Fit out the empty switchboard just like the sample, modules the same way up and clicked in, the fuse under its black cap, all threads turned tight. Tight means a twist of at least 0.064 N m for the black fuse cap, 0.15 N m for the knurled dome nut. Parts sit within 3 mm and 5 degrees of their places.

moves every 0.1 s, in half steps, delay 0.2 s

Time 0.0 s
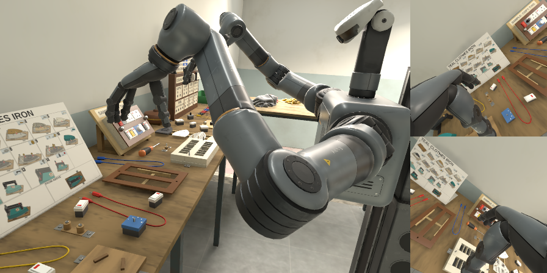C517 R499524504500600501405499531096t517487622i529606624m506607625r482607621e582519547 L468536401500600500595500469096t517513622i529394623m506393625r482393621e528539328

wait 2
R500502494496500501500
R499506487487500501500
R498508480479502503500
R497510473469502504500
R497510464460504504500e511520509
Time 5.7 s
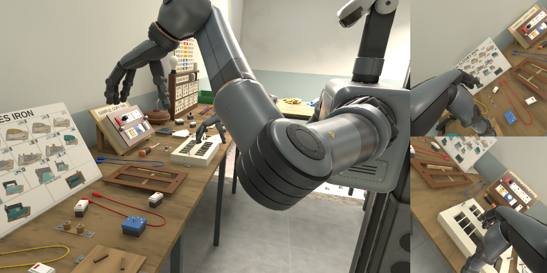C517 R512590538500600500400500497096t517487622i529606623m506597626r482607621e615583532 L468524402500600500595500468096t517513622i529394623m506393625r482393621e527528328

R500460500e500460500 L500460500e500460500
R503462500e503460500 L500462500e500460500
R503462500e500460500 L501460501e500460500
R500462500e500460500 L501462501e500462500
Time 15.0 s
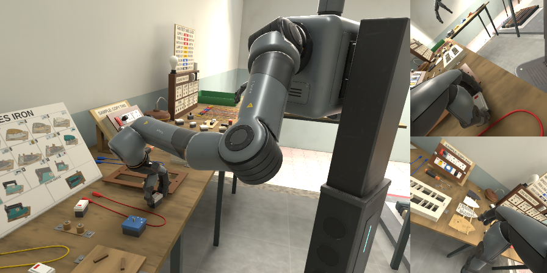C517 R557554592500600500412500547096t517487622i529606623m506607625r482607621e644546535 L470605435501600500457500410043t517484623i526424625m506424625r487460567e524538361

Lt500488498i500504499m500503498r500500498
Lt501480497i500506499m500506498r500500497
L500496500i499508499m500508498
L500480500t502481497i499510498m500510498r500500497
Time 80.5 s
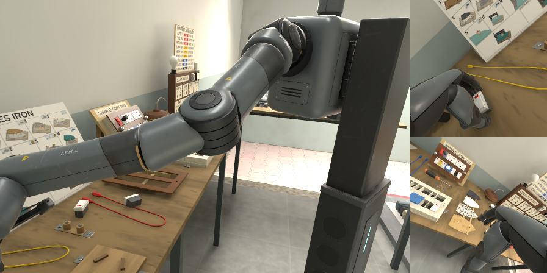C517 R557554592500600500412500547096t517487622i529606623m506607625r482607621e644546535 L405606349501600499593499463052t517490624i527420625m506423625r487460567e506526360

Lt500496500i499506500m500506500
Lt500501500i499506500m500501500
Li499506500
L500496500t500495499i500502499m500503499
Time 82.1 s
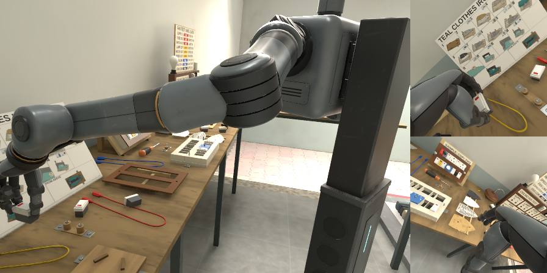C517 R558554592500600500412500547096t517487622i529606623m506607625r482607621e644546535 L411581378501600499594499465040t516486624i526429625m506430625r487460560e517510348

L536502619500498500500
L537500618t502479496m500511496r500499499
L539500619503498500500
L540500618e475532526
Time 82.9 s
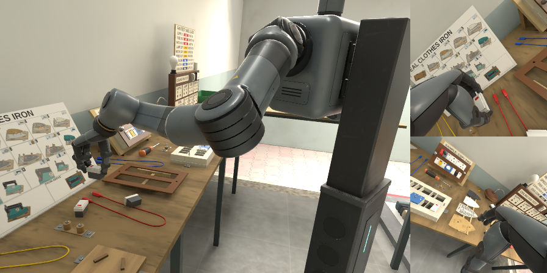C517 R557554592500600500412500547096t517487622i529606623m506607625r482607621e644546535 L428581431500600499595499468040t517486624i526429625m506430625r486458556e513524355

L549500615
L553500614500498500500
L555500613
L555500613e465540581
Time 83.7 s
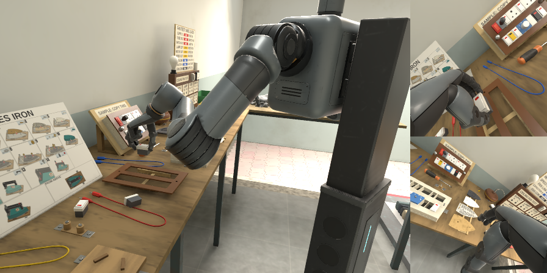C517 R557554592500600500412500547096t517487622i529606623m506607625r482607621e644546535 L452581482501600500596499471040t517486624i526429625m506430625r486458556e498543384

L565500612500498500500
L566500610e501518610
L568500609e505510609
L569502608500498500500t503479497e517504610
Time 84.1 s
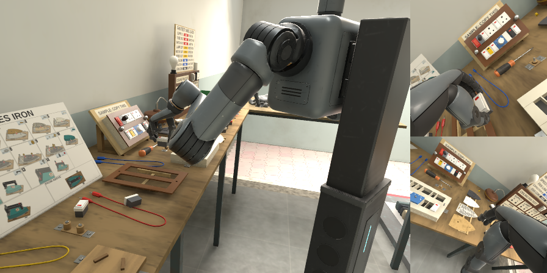C517 R557554592500600500412500547096t517487622i529606623m506607625r482607621e644546535 L466581507501600499596499472040t517486624i526429625m506430625r486458556e496551408

L568510603e524500603
L564520593503498500500e529496590
L549534569
L531544542
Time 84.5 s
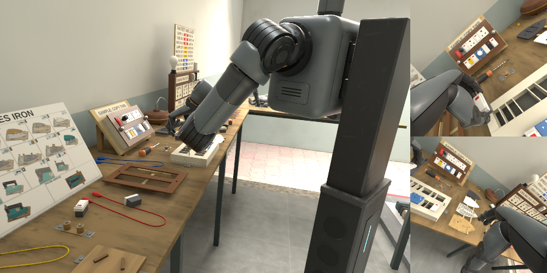C517 R558554592500600500412500547096t517487622i529606623m506607625r482607621e644546535 L480583530500600499596499474040t518486624i526429625m506431625r486458556e499552432

L513538518
L501524504
L500512500
L501504499
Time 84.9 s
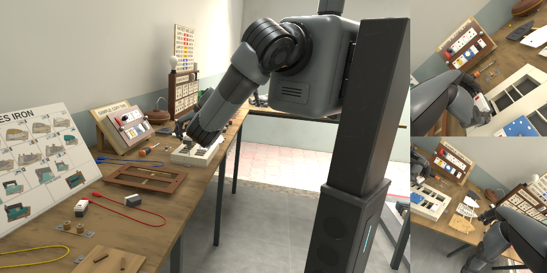C517 R558554592500600500412500547096t517487622i529606623m506607625r482607621e644546535 L486590539500600500597500474040t518486624i526429625m506431625r486458556e504552442

hold
L499500499
hold
hold
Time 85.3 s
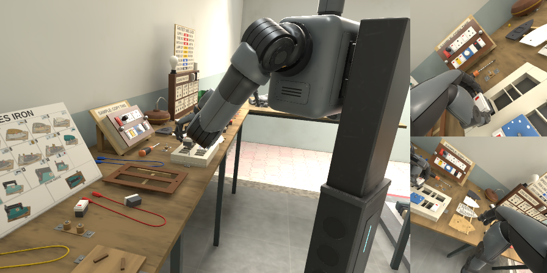C517 R558554592500600500412500547096t517487622i529606623m506607625r482607621e644546535 L487591539500600500597500474040t518486624i526429625m506431625r486458556e504552441

hold
Lt501479497
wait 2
L497504500497502500500
L497508500496506501500
L499512501494510503500
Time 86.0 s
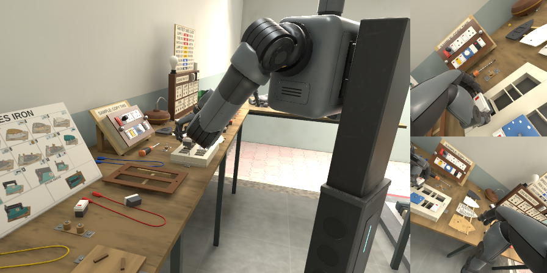C517 R557554592500600500412500547096t517487622i529606623m506607625r482607621e644546535 L486592539500600500597500474040t517486624i526429625m506431625r486458556e504552441

L500514500494510503500
L500508500496506501500
L499504499
L500502500500502500500
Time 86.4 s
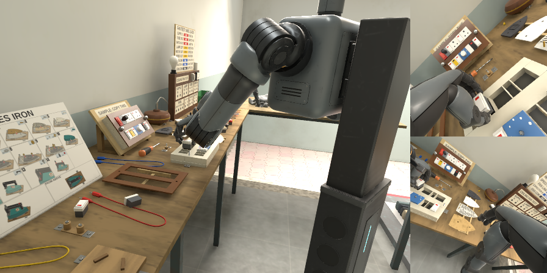C517 R557554592500600500412500547096t517487622i529606623m506607625r482607621e644546535 L486594539499600496595500468040t517486624i526429625m506431625r486458556e504552442

hold
L500506500
L499510499
L500510500
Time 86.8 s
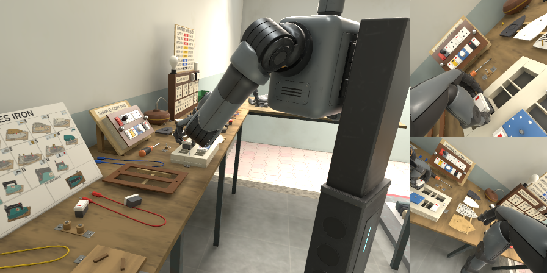C517 R557554592500600500412500547096t517487622i529606623m506607625r482607621e644546535 L486595539499600495594500467040t517486624i526429625m506431625r486458556e503552442

L500508500
hold
Lt500479496
hold
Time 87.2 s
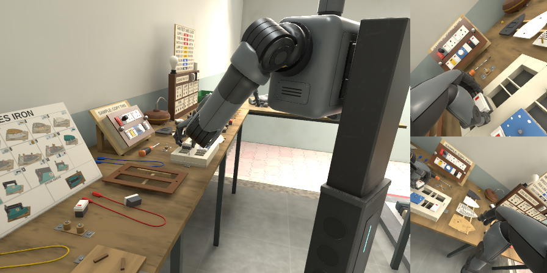C517 R558554592500600500412500547096t517487622i529606623m506607625r482607621e644546535 L486597539499600495594500467040t517486624i526429625m506431625r486458556e504552442

hold
L500504500t500489499i500505499m500505498
L500508500t501500500i500500501m500501500
L499510499t501501500i500499500m500499500
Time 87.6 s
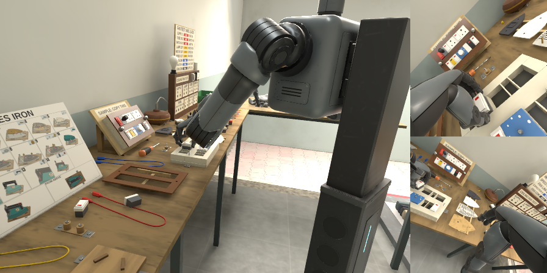C517 R558554592500600500412500547096t517487622i529606623m506607625r482607621e644546535 L486597539499600495594500467040t517486624i526429625m506431625r486458556e504552441

L500512497t501501500i500498500m500498500
Lt500501500i500498499m500498500
L500500500t500502500i500497500m500497500
L500484500t500507500i501488500m500488500r500501504
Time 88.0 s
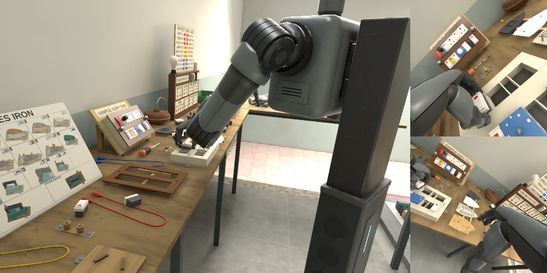C517 R558554592500600500412500547096t517487622i529606623m506607625r482607621e644546535 L486599538499600495594500467043t518488624i526428625m506429625r486458556e504552441

L499472501t500511500i501484500m500483500r500502506
L493470504501500501500t500510500i501485500m500484500r500502508
L486474505503500503500t499505500e486492502
L473484509505500506500t499500500r500500504e483490499
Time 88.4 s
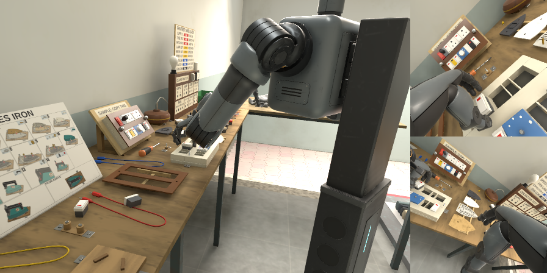C517 R558554592500600500412500547096t517487622i529606623m506607625r482607621e644546535 L485595539499600496594500467064t517496624i527415625m506416625r487459561e504552441

L464494511508500506500
L467498511507500505500r500500502
L476502509506500503500
L487512504
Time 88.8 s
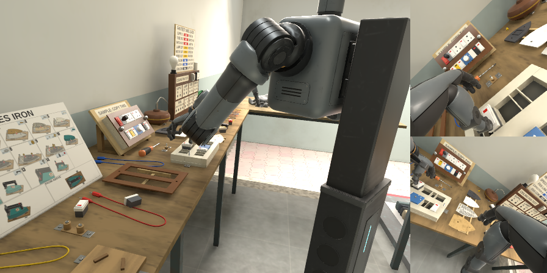C517 R557554592500600500412500547096t517487622i529606623m506607625r482607621e644546535 L479592541495600500594505467073t516499624i528410625m506409625r487460566e501550442

L496522501501500501500t501498500
L497532497t501496500
L499532499t501495500
L500536497t501493501
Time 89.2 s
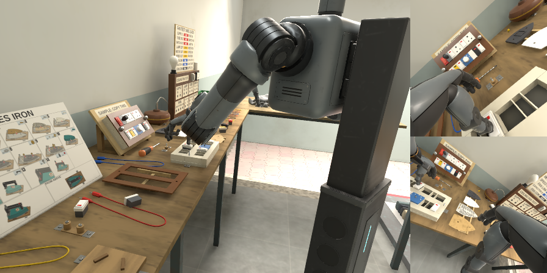C517 R558554592500600500412500547096t517487622i529606623m506607625r482607621e644546535 L477594542494600502594507467076t516502623i528410625m506409625r487460567e500550442

L499536496t502493501
L497536497t502493501
Lt503492501
Lt503492501
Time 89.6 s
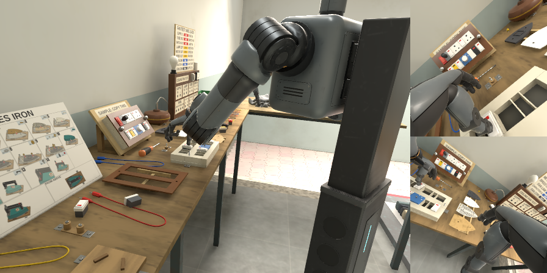C517 R558554591500600501412499547096t517487622i529606623m506607625r482607621e644546535 L477595542496600502594505467075t515501623i528410625m506409625r487460567e501550442

Lt504491501
hold
L499518496
L497506497t504491502
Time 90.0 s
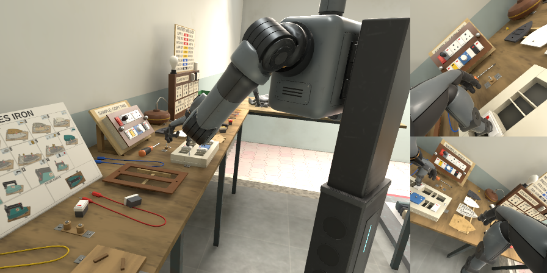C517 R558554591500600500412500547096t517487622i529606623m506607625r482607621e644546535 L477596542496600502594504466074t515500623i528410625m506409625r487460567e501550442

L497484500
L499460501t503491501
L500442500t500501500e486490502
L501440499t498505499e484488504
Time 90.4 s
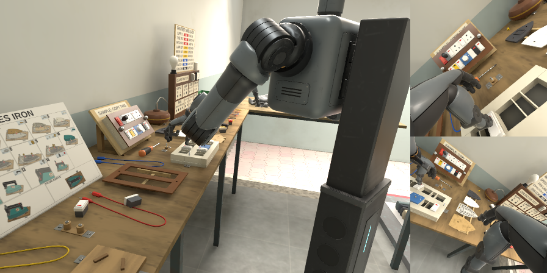C517 R557554592500600500412500547096t517487622i529606623m506607625r482607621e644546535 L477593542495600501594505467066t519492625i528410625m506409625r487460567e501550441

L501456499t498507499
L500476500
L499490501
Lt499501500
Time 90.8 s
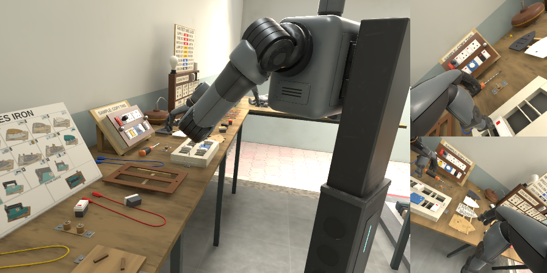C517 R558554592500600500412500547096t517487622i529606623m506607625r482607621e644546535 L477582542493600502594507467070t518496624i528410625m506409625r487460567e498548442

hold
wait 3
L501500501
hold
hold
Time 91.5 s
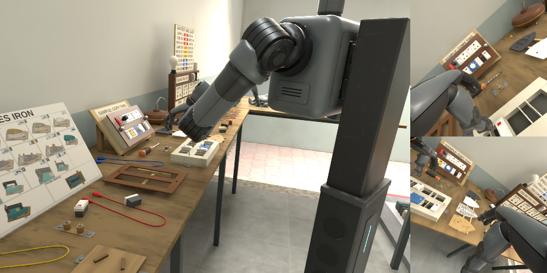C517 R558554592500600500412500547096t517487622i529606623m506607625r482607621e644546535 L477582542493600502594507467072t517498624i528410625m506409625r487460567e498548442

hold
Li500499500
Lt500504500i500495500m500512497
Lt500509500i501490500m500534482
Lt500513499i501490500m500542464
Lt500511498i501490499m500533455
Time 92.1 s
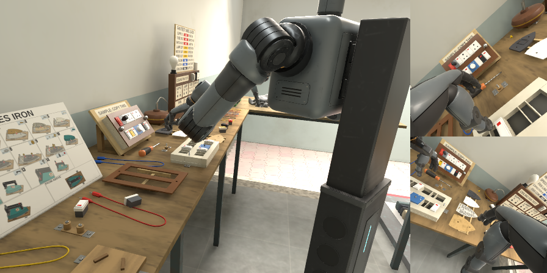C517 R557554592500600500412500547096t517487622i529606623m506607625r482607621e644546535 L477582542493600502594507467072t517498624i528408625m506411624r487460567e498548443

hold
hold
Lm500501495
hold
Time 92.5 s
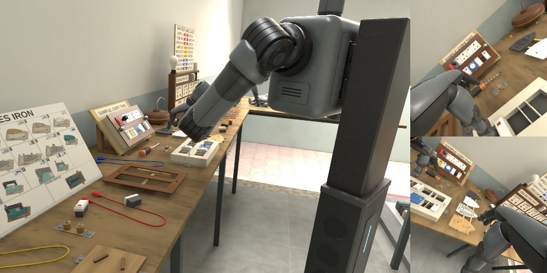C517 R557554592500600500412500547096t517487622i529606623m506607625r482607621e644546535 L477582542493600502594507467069t516511622i529396624m506455580r487460567e498548443

Lt501493502i500501501
L498500489501506499500t500487502i499507501
L490500474503514497500t500483502i499512501
L477500445506528492500t500487500i499513500
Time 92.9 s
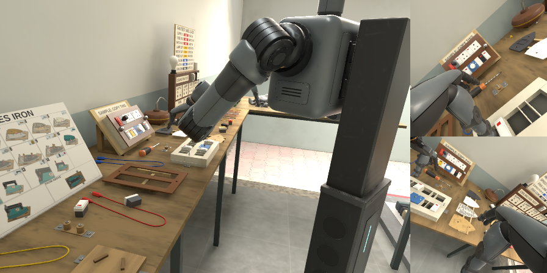C517 R558554592500600500412500547096t517487622i529606623m506607625r482607621e644546535 L477582542494600502594507466066t517509623i529397625m506456575r487460567e498548443

L467500419509542489500t500492500i499510500
L459500399509552486500t500497500i500503500e458482348
L459498388508558482500t500498500e460456341
L461498384506562480500t500493500i500505500m500500499r500500499
